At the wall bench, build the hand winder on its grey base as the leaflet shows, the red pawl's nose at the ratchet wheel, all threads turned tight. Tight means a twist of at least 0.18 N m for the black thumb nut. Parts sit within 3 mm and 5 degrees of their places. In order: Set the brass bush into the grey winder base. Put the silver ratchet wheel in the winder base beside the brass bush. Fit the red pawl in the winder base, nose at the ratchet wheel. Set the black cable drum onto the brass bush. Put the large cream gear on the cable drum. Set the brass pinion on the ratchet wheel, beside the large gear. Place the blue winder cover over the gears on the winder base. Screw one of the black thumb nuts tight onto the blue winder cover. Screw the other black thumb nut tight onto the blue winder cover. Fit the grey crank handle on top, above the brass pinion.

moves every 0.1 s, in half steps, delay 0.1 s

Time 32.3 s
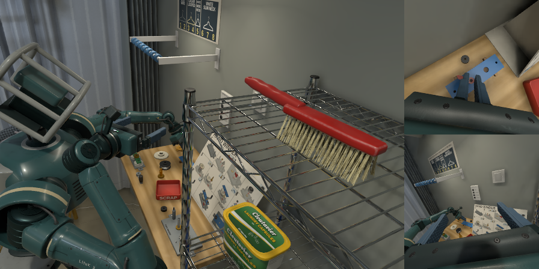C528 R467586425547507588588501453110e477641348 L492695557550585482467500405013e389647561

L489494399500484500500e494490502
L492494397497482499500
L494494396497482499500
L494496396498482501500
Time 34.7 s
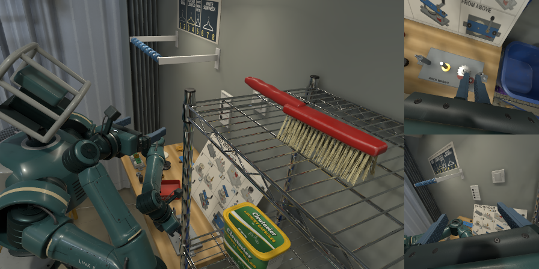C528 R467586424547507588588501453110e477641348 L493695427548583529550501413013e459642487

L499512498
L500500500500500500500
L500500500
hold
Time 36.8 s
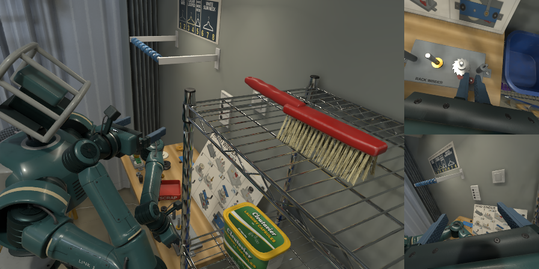C528 R467586424547507588588501453110e477641348 L492704427551583523540501408013e458645489

L501502502500500500510
L501502502500500500508
hold
hold
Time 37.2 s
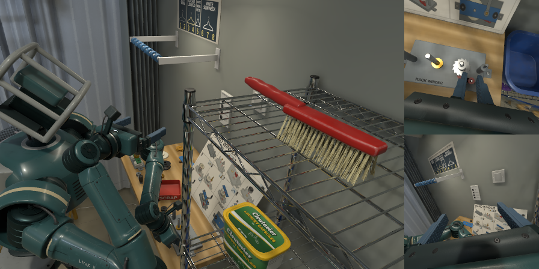C528 R467586425547507588588501453110e477641348 L492704427551583523540501408021e458645489

L499494498
L499470498
L499444503500500500503
L494434528500498500500
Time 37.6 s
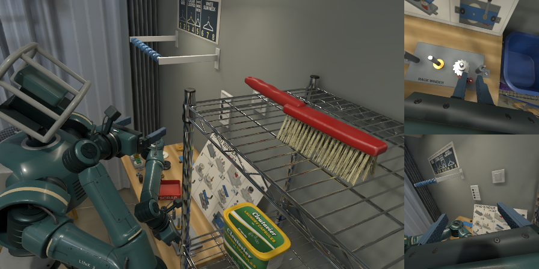C528 R467586424547507588588501453110e477641348 L492700427551583523540501408021e458644489

L487440557498496501507
L480458584499492503500
L477476598499490503505
L477488602499492503500
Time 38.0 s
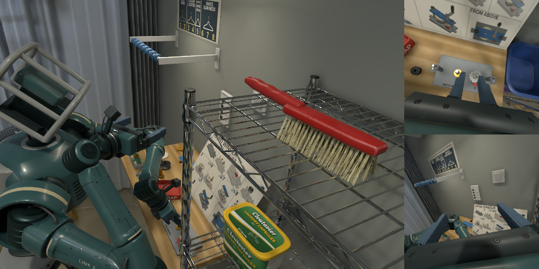C528 R467586424547507588588501453110e477641348 L489689441549583524544500410032e458638501

L477494602499492503505
L476500605501490502500e460488592
L476504605501490502505
L475506603499492503500
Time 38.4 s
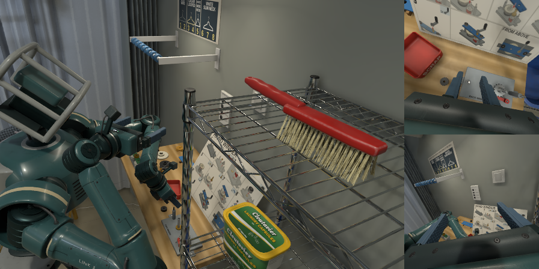C528 R467586425547507588588501453110e477641348 L484688464547584527550500413042e451636522

L473508604499492503505
L474508606499490503500
L476508605499490503504
L476506605501492502500e414486570
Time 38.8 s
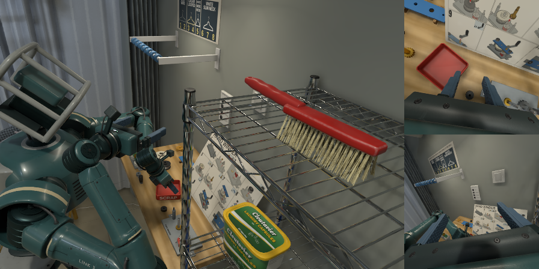C528 R467586424547507588588501453110e477641348 L478689489543586529556500417052e431635546

L475506603500492500505
L475506603498490501500
L476506605499490503505
L474506606499492503500
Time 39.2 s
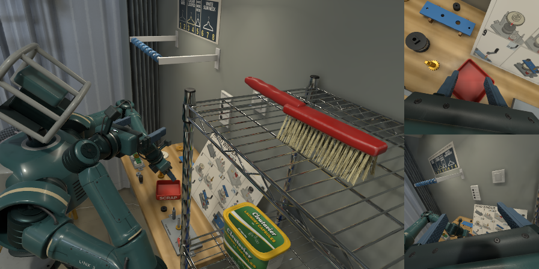C528 R467586425547507588588501453110e477641348 L473691512540587530561500421062e409633558

L474506606499492503505
L476506605500492500500
L476506605500490500505
L475508603499490503500
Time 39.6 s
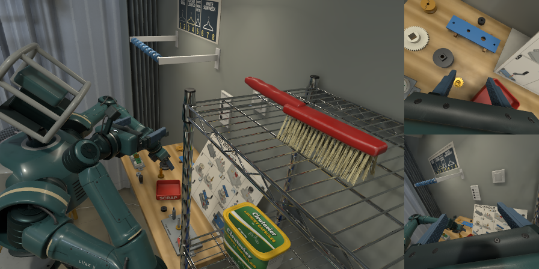C528 R467586425547507588588501453110e477641348 L468692532537587532565500424071e392633562

L475510601499492503500
L481520579500494500500
L486528551500496500500
L494520526
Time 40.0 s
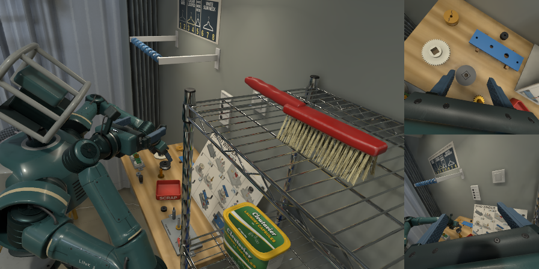C528 R467586425547507588588501453110e477641348 L463697552534588533570500428072e376632563

hold
L500500500
hold
L499504498
L501524497
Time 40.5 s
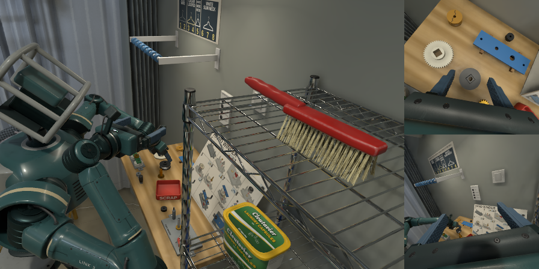C528 R467586424547507588588501453110e477641348 L463698553534588533570500428072e376632563

L501544497503500501500
L500550500
L500542500
L499524498
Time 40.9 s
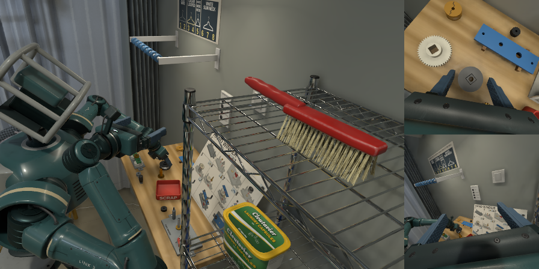C528 R467586425547507588588501453110e477641348 L463706553533588534570501428072e379633563

L500508500
hold
L500500500500500500460
L500500500500500500460
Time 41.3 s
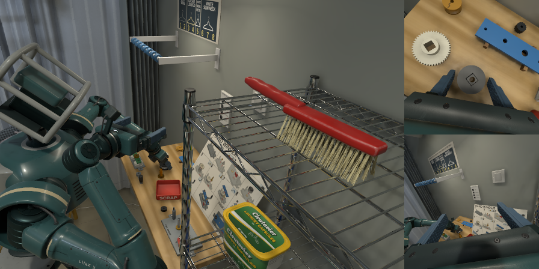C528 R467586424547507588588501453110e477641348 L463709552534588534570501428072e380634563

L500500500500500500460
L500500500500500500460
L500500500500500500490
L500500500500500500490
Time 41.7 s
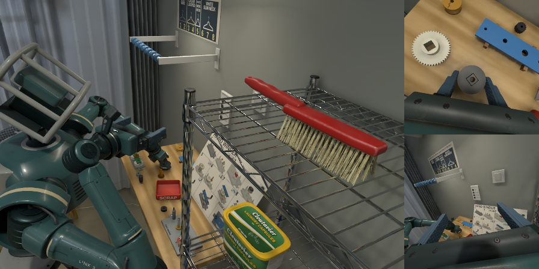C528 R467586424547507588588501453110e477641348 L463709552534588534570501428057e380634563

L500496500500500500490
L500476500
L500454500
L499448498
L499454498
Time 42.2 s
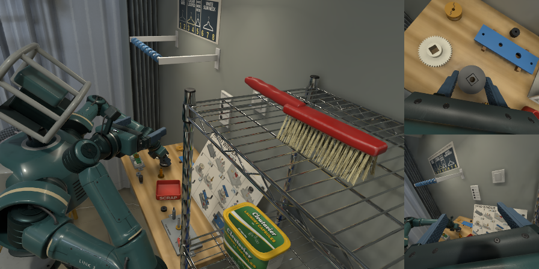C528 R467586424547507588588501453110e477641348 L463702552533588534570501428057e378633563

L500472500
hold
hold
L500500500
L502498495500502500500
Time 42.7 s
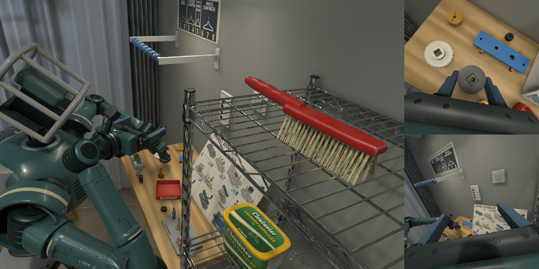C528 R467586425547507588588501453110e477641348 L463697552533588534570501428057e377632563

L509486470500510500500
L517474441500520500500e523494504
L524472417500526500500e536494503
L526474401500532500500e548498502
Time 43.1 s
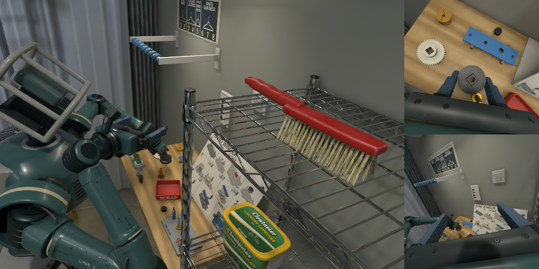C528 R467586425547507588588501453110e477641348 L466693541538588529560501420057e381631563

L528482394500534500500e560498499
L529488393499534498500
L531492390497536499500
L529492391498536501500
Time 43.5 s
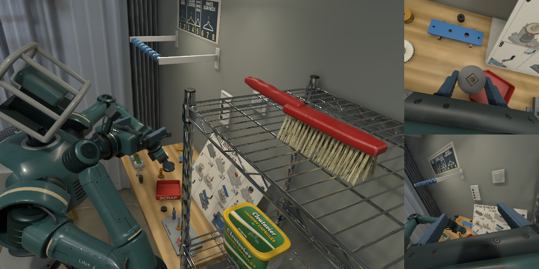C528 R467586424547507588588501453110e477641348 L472690518544588518537501407057e396631562

L527490392500534500500
L529490391500534500500
L529490391500536500500e586498467
L527492392500536500500e584496461
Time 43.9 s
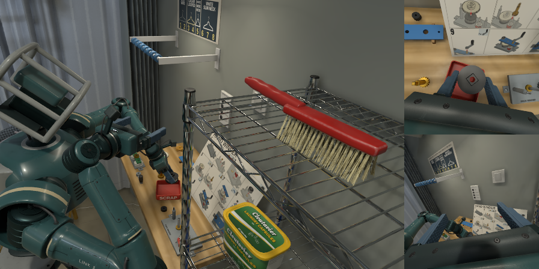C528 R467586425547507588588501453110e477641348 L478688494547588507511501401057e415632556

L527492392499534498500e582496453
L528492389497534499500e580496448
L527492392498534501500
L525494392500536500500
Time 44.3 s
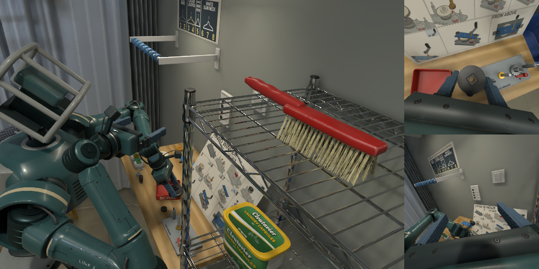C528 R467586424547507588588501453110e477641348 L483686473547588496488501401057e428631548

L524494391499536498500
L523500398499532498500
L518520428500524500500e539510452
L509538459498514501500e519518473
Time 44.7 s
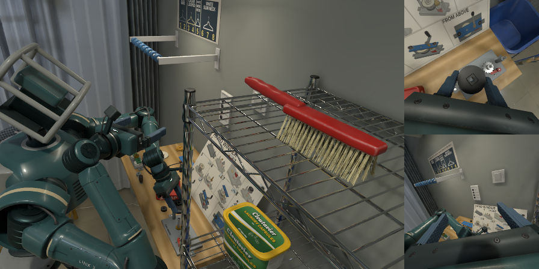C528 R467586424547507588588501453110e477641348 L488687449544588484463502407057e445633532

L503530486e505514491
L499512498
hold
hold
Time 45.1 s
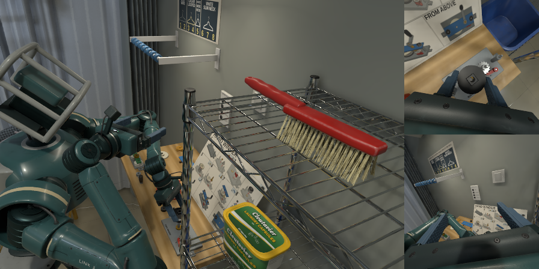C528 R467586424547507588588501453110e477641348 L489691447544588482461501408057e445635530

hold
hold
L501498502
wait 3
L497504499502500499500
L495508498
L497510497
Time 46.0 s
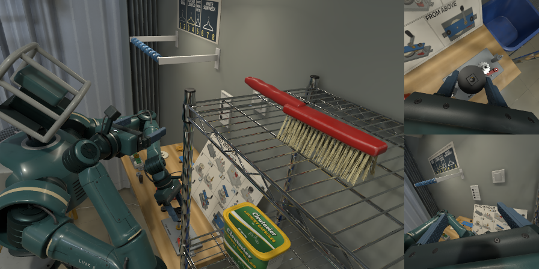C528 R467586425547507588588501453110e477641348 L489691448544588482461501408057e445634530

L499512498
L500512500
L500512500
L498508501
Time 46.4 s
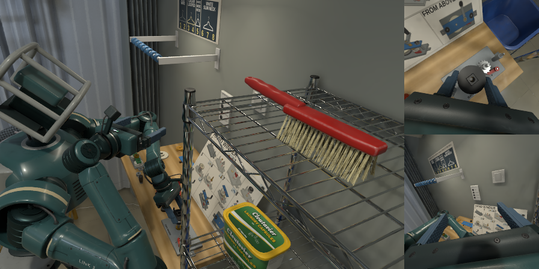C528 R467586424547507588588501453110e477641348 L488694447544588482460502408057e445636530

hold
L500500500
hold
L500504500
L500524500
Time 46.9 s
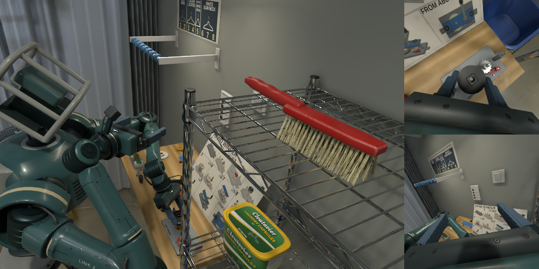C528 R467586424547507588588501453110e477641348 L488695447544588483461502408057e445637530

L500544500
L500544500
L500534500
L501518502
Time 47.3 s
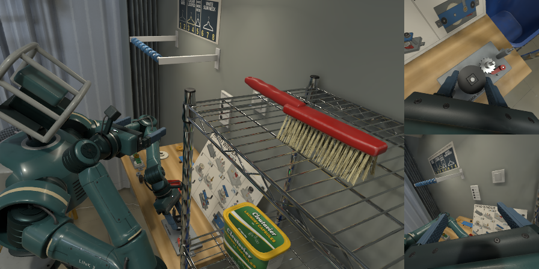C528 R467586425547507588588501453110e477641348 L488703447544588482460501408057e445642529

hold
hold
hold
L498504501501500502510
hold
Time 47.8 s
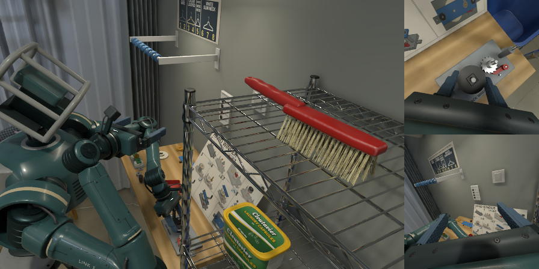C528 R467586424547507588588501453110e477641348 L488704447544588482460501408057e445642529

L500502500
hold
L500482500
L499454503e502466506
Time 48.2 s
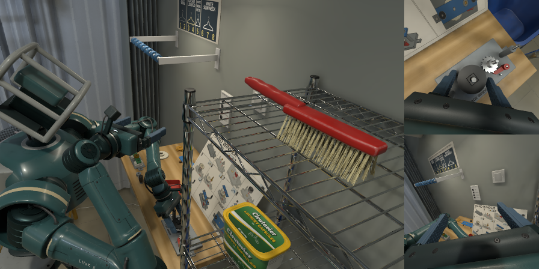C528 R467586424547507588588501453110e477641348 L488705447544588483460501408067e445642529

L495438524499494498500e489462522
L486442560500484500500e469466545
L478454589500476500500e449474564
L475464601500472500500e437476569
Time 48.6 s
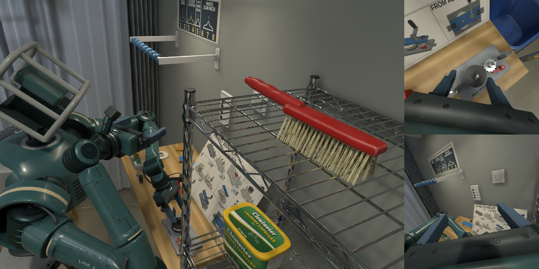C528 R467586424547507588588501453110e477641348 L486692456545588486468501405067e439634538

L473478604500472500500e430486566
L474494606500470500500e424496562
L474502610500470500500e416494558
L472506611500470500500
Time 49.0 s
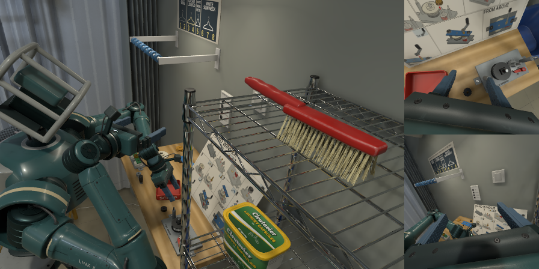C528 R467586424547507588588501453110e477641348 L481688476548588494487501401067e427632549

L471506609500470500500
L471506609502470499500
L472506611502470499500
L471506607500470500500
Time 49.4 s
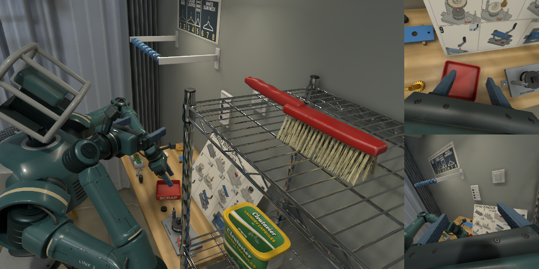C528 R467586424547507588588501453110e477641348 L475690500548587505509501400067e406632559

L471506609500470500503
L471506609500470500500
L469506610500470500500
L471506607500470500500
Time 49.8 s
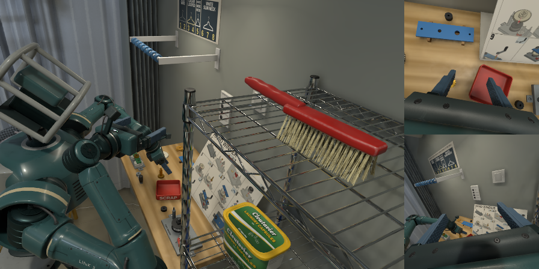C528 R467586424547507588588501453110e477641348 L469691524546587515532500405070e386632563

L471506607502470499500
L469504610502470499500
L469504610500470500500
L469506608500470500500
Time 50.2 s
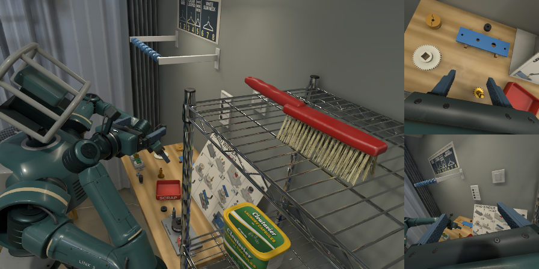C528 R467586424547507588588501453110e477641348 L463692547542587525552500415070e371630562

L469506608500470500500
L469506608500470500500
L472512594501474502500
L481524569503480501500
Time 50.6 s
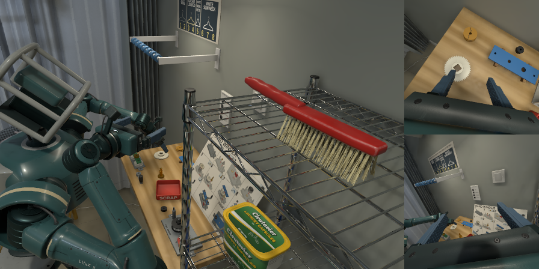C528 R467586424547507588588501453110e477641348 L456694571535588533570499429070e364629561

L489524541502488499500
L496514517
hold
hold
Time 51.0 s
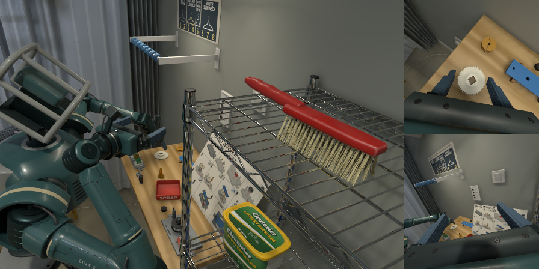C528 R467586425547507588588501453110e477641348 L454698581531587537577500436070e363629561

hold
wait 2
L501498497
hold
hold
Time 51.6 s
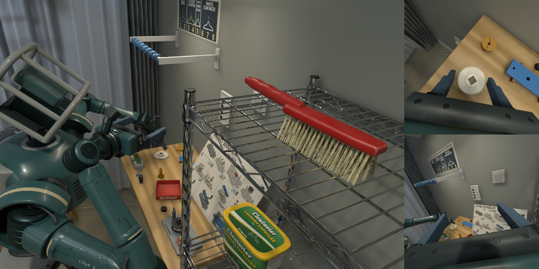C528 R467586424547507588588501453110e477641348 L454698581531587537577500436070e363629561

hold
L503524497501502502481
L507546495501504502500
L507552495
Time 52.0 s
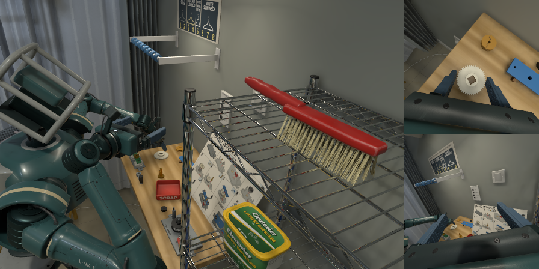C528 R467586424547507588588501453110e477641348 L454701580531587537576501435060e364629561

L504544498
L502526499
hold
hold
